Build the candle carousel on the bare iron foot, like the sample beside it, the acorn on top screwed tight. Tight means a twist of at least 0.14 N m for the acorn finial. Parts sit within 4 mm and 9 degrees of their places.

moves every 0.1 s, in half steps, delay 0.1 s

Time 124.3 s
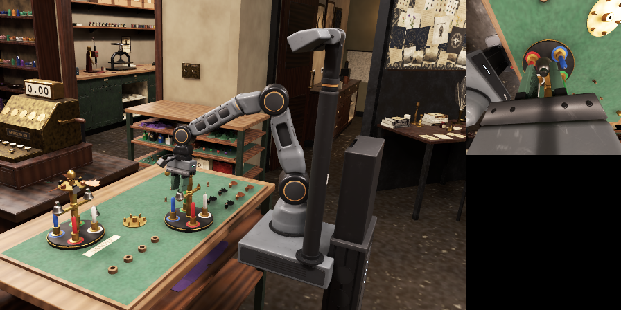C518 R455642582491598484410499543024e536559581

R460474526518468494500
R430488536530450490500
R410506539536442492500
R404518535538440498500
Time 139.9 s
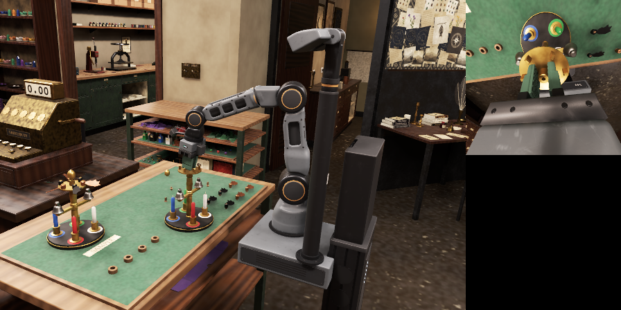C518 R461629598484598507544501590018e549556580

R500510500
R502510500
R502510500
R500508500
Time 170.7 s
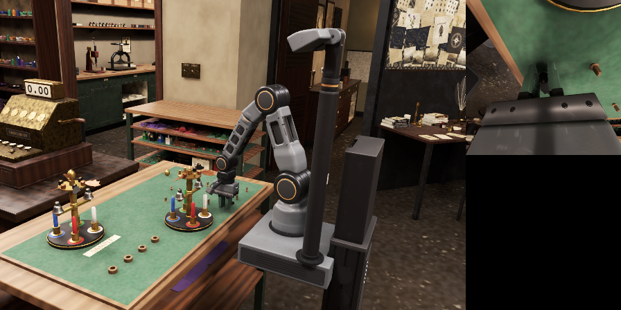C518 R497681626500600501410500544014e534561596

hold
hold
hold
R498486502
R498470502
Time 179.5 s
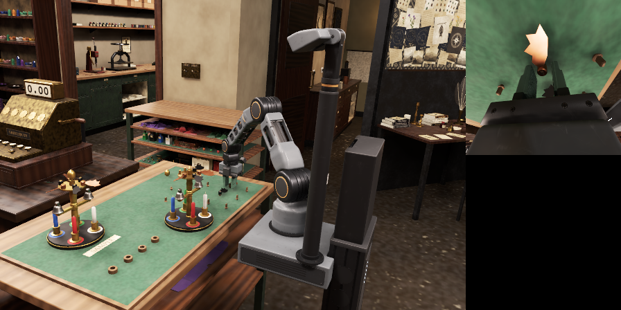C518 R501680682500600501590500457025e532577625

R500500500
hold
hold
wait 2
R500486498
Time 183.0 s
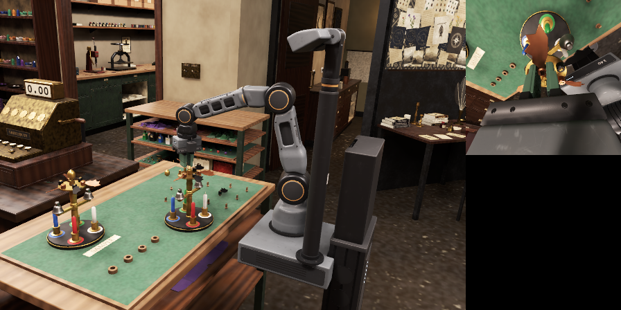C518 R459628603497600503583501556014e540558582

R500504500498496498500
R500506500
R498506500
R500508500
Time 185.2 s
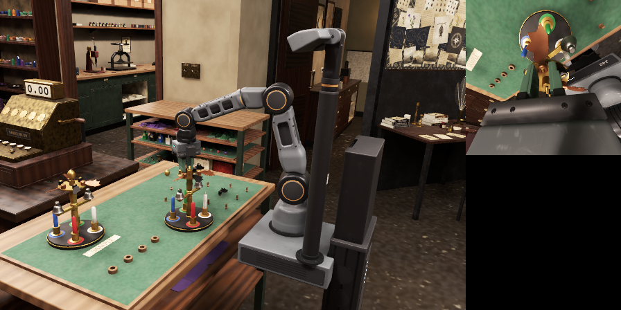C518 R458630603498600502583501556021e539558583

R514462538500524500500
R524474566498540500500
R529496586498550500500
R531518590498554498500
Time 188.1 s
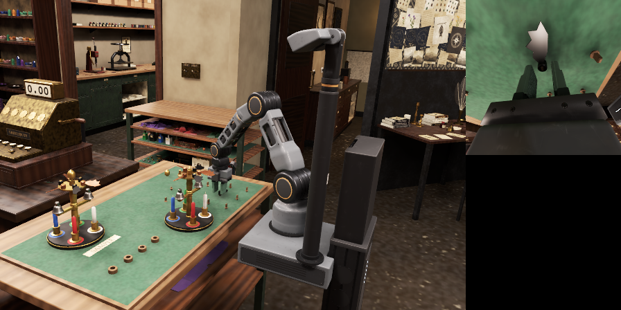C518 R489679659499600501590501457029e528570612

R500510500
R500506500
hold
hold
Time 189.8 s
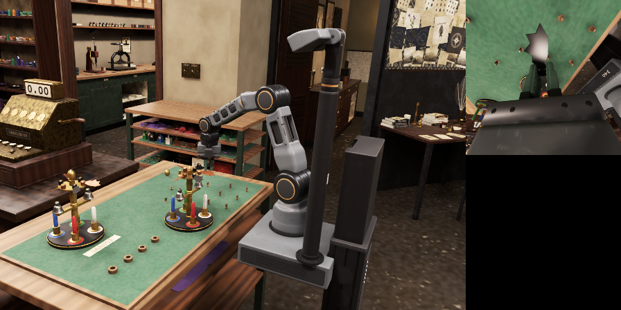C518 R474644646499600502599501512014e535561596

R446436434502424502500
R450444428500420502500
R454452424500420502500
R457464420500420502500
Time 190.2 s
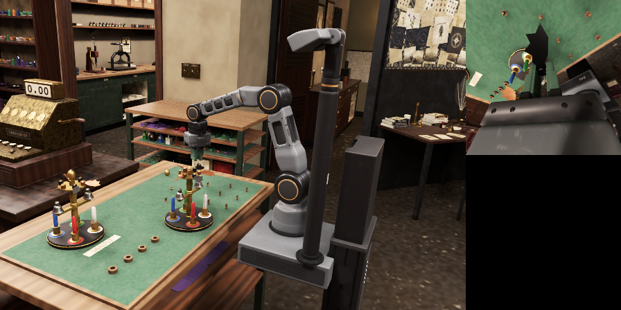C518 R463630631497600502576501565014e536559590

R461474416500418502500
R469486410500418502500
R477496406500422502500
R489506414498436502500
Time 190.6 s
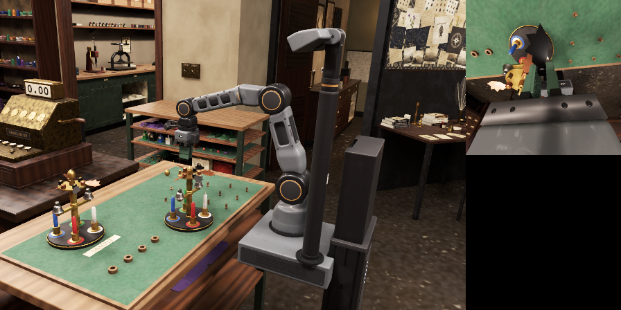C518 R455625612495600501525501597014e536559585

R500514428498452502500
R506516448498470502500
R510514466500486500500
R506508484
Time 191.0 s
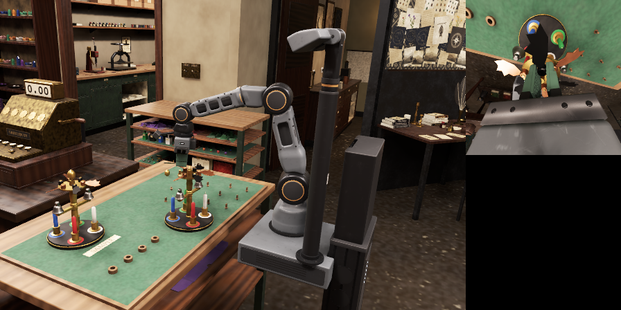C518 R455628598494600498493501600014e539558582

hold
hold
hold
hold
hold
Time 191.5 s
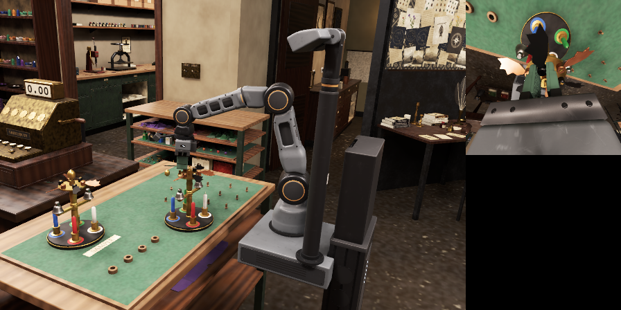C518 R455629597494600498493501600014e539558582

R500502500500498498500
R500504500502498496500
R500506500
R500506500
R502508500
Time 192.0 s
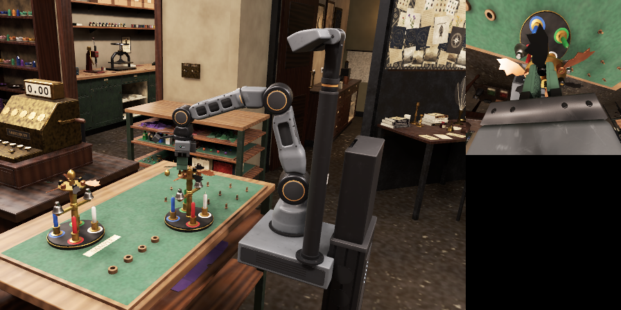C518 R455630597496600499492500600014e538558582

R500510500
R500512500
R500512500
R500510500
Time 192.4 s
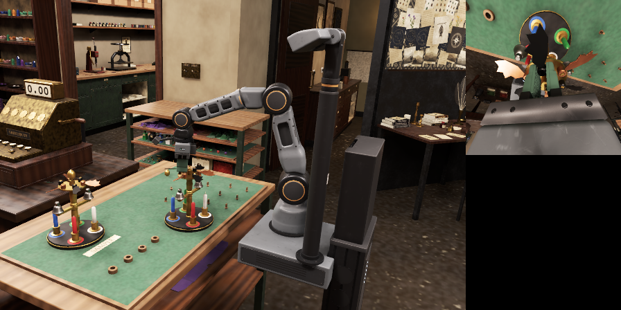C518 R456632597496600499492500600014e537558582

R500510500
R500510500500502500500
R500508500
hold
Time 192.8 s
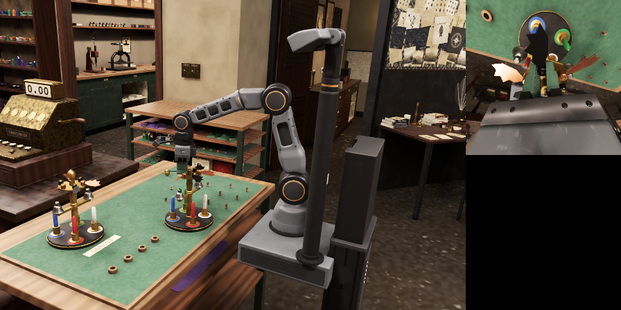C518 R456634597496600499493500600014e537559582

hold
R500500500500500500510
R500500500500500500507
hold
hold
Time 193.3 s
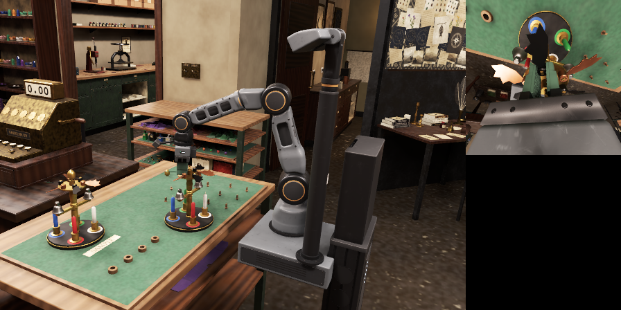C518 R456634597496600499493500600016e537559582

hold
R500490502
R500474502
R502460504500504500500
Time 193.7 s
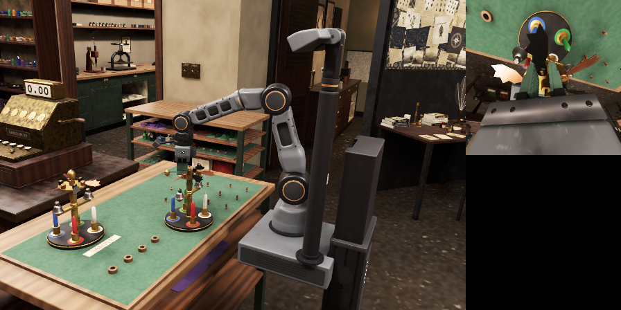C518 R455633597496600499493500600021e537558582

R502454510500510498520
R500462532500530492500
R496476556498556484500
R492494570496570480500
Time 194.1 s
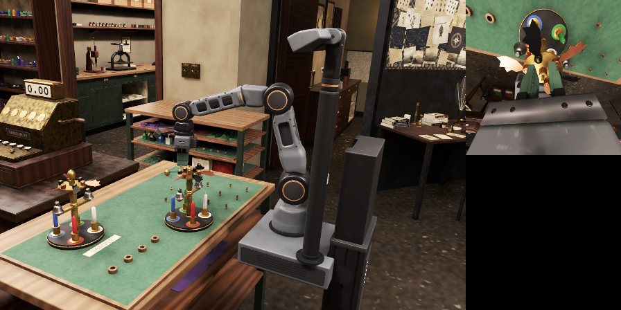C518 R456624602500600499509501600029e535559584

R492506574494576480500
R490516574492578482500
R488520572488578484500
R486524572486576486500
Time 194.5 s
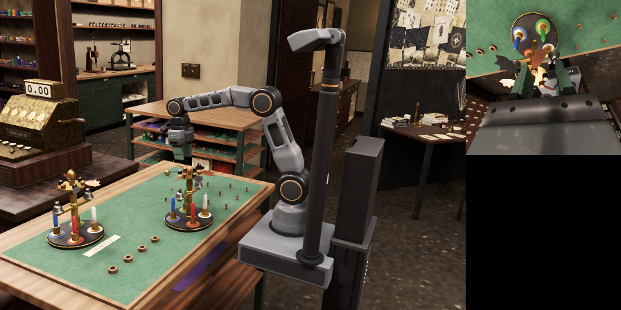C518 R454626618511599489562501578041e524565593

R484528570484576488500
R482530570482576490500
R480530570482576492500
R478532572482578496500
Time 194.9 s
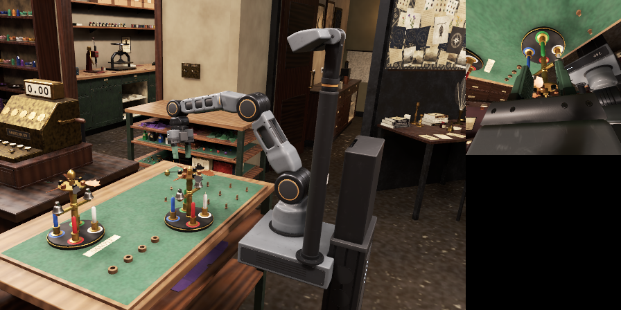C518 R450632633508595470595501531041e516573605

R474534572480578498500
R472536574480576502500
R472538574480576504500
R470538576482578508500
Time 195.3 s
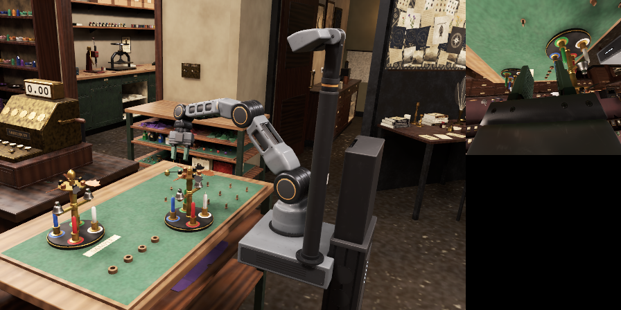C518 R445639649487589456596501473041e514582617

R469540578484578510500
R467542582486578514500
R467544584486578516500
R467544588488578518500
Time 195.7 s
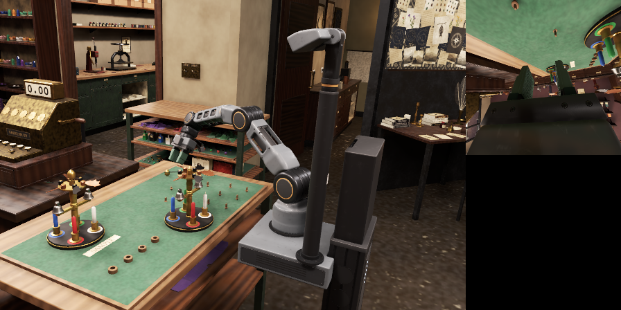C518 R438648667455581462565501424041e515588626

R465544590492578518500
R465548594496578520500
R467550596498578520500
R469552598502574520500
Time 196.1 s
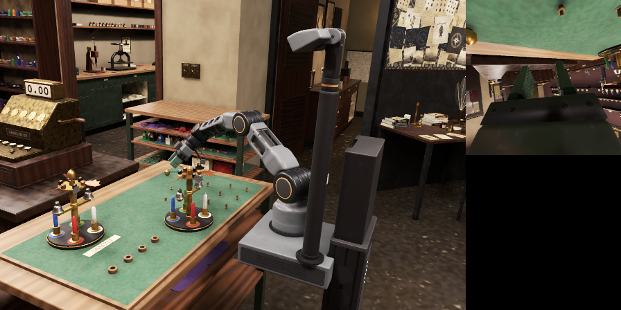C518 R431658687430571491512500401041e515594631

R471552598504570518500
R477548588504558514500
R482538574506542510500
R488526554506526506500
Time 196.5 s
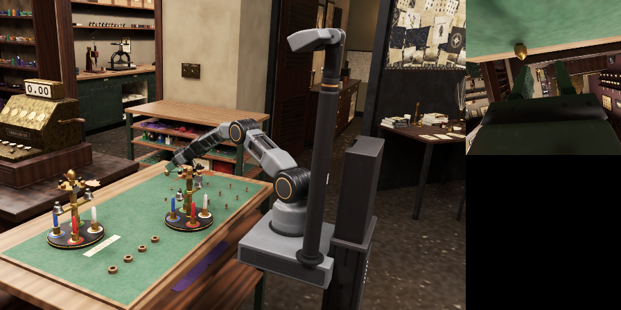C518 R425669708426562526466499406041e511606635

R492518536504512504500
R494510518
R498502506502502500500
R498498500
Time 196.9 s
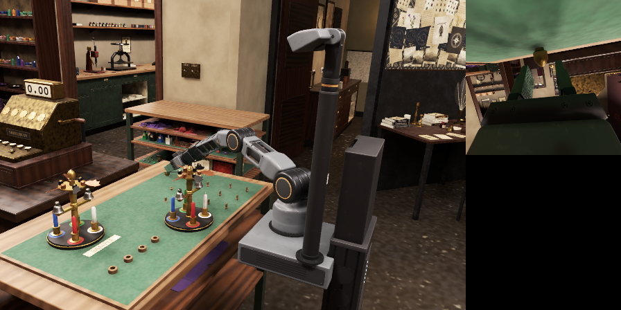C518 R424672715427559534458499409041e510611636

hold
hold
R494504502
R488508504
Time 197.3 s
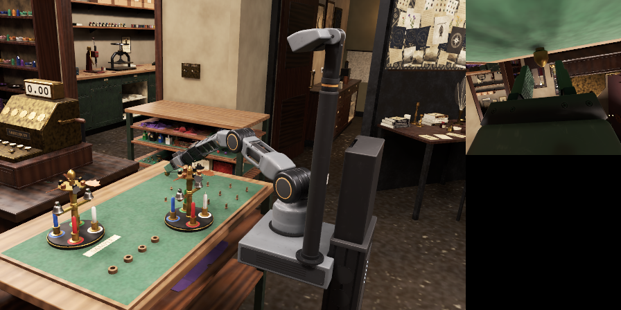C518 R424672715427559534457500410041e510612636

R482516508
R476520512
R476522512
R478518510500500500460
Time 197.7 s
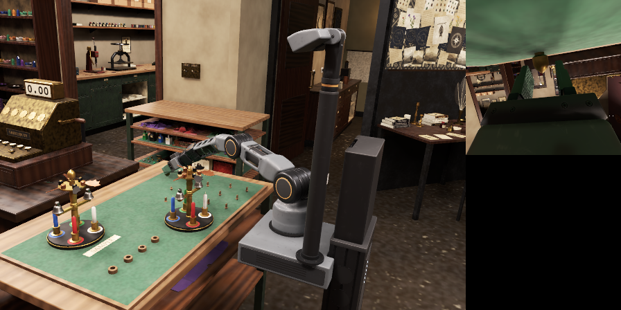C518 R420676717427559534458500409041e507623637

R486510506
R494506502
hold
hold
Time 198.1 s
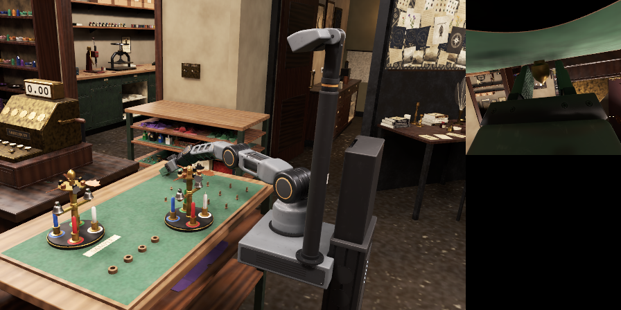C518 R417678718427559534458500409032e507629638

hold
hold
hold
R498488498
R498478494500498500500
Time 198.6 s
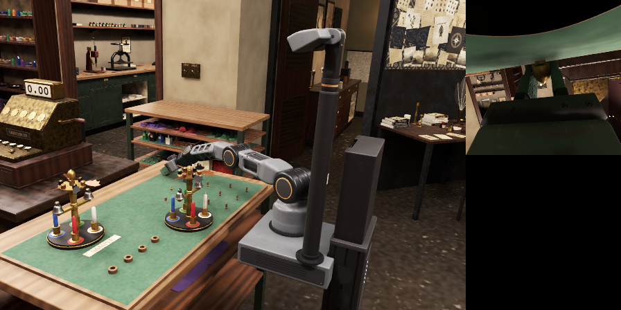C518 R417678718427559534458500409026e507628638

R502466478500488500500
R510460456500476500500
R518450432500462500500
R521442412500450500500
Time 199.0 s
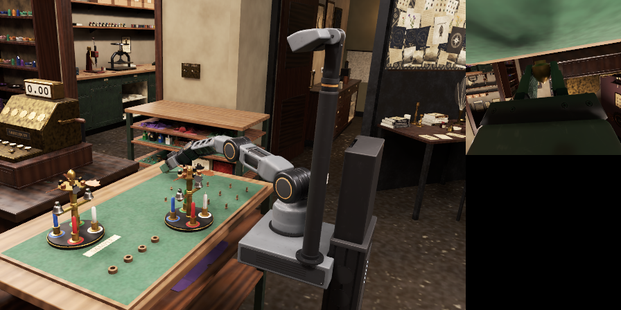C518 R418670711423559525469500405026e509613636

R525438402500444500500
R527440400498444500500
R529442400498444500500
R531444400500444500500
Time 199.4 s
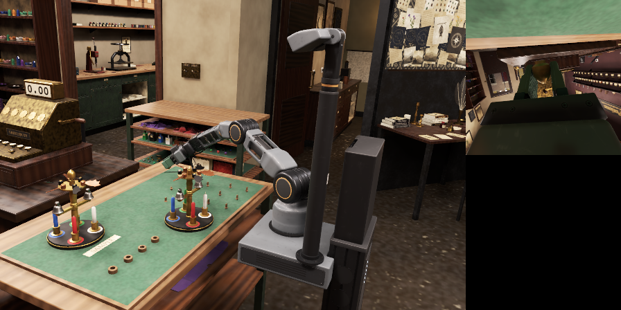C518 R423658690420559494508500400026e514596631

R533444398500444500500
R533446400498446498500
R535448400498446498500
R537450398500446500500
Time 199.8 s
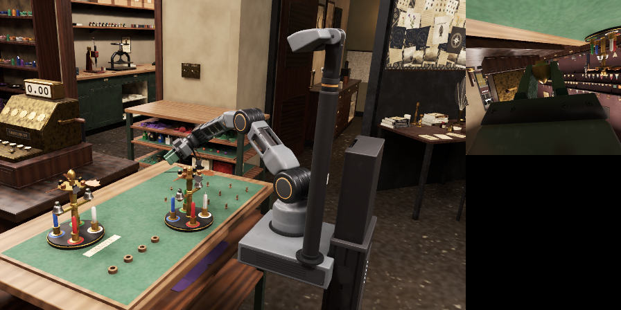C518 R430646668429559463547501412026e517586625

R539452398500446500500
R541452398500448498500
R541454400498450498500
R543456398498448500500
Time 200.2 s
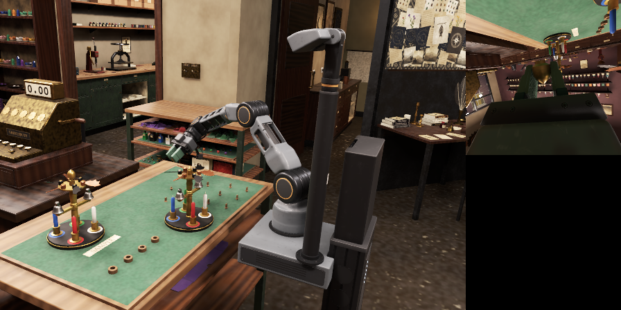C518 R439635646448560439576501435026e520577617

R543458400500450500500
R545460402500452498500
R547464400500452498500
R547466400500454498500
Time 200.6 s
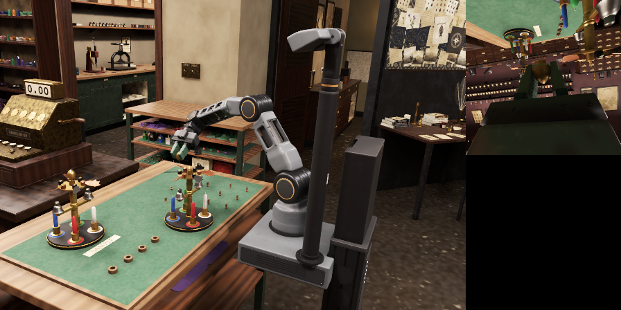C518 R448627624472560425594501467026e523570608

R547470400500456498500
R547474402500458498500
R543482414498466498500
R536488430498474498500
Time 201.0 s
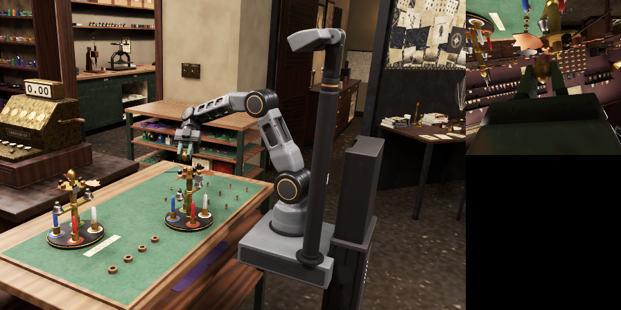C518 R458621602497560420600501497026e527564597

R526496450500484500500
R516502468500492500500
R508502486
hold
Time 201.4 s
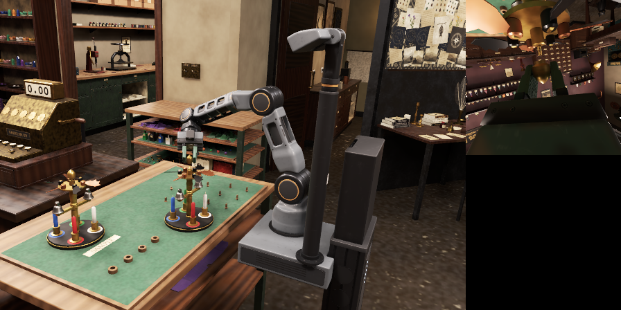C518 R463620593505559420600501507026e530562594

R498500500
hold
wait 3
R500502500502500500500
R500506500
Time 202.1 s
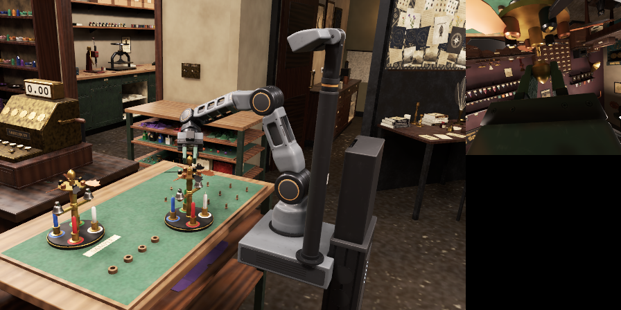C518 R463620592505559420600501507026e530562594

R500506500
R500508502
R500510502
R502510500
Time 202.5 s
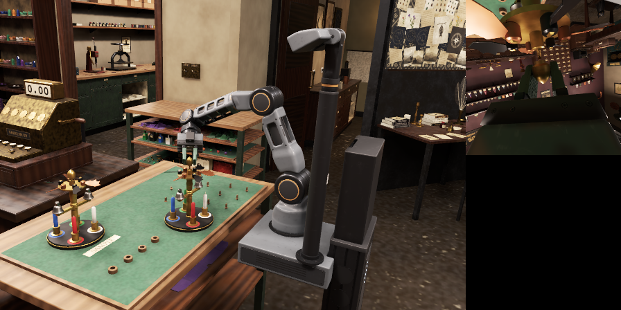C518 R463622593505560420600501507026e529563594

R502510500
R500508500
hold
hold
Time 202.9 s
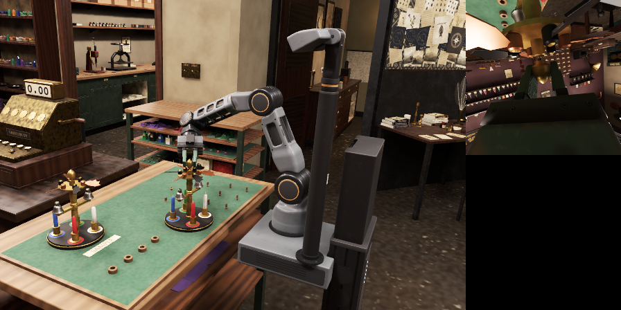C518 R463624592505560420600501507026e529563594

hold
R500500500
hold
hold
hold
R500500500500500500510
R500500500500500500508
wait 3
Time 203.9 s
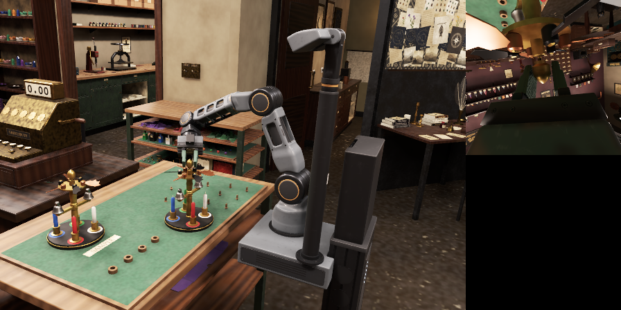C518 R463624592505560420600501507036e529563594

hold
R500498502
R498492512
R496484522500498502500
